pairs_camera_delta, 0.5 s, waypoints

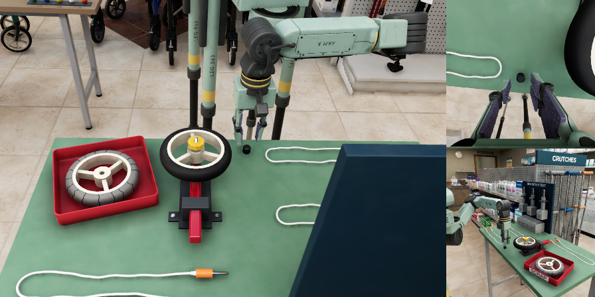R 61 -34 944, -5 73 68, -99 6 -14, 37. Camera 670, 6 -73 -68

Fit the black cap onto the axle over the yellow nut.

position x=-1 y=+11 z=+11 rotation rx=+0.5 ry=-5.7 rz=-5.3
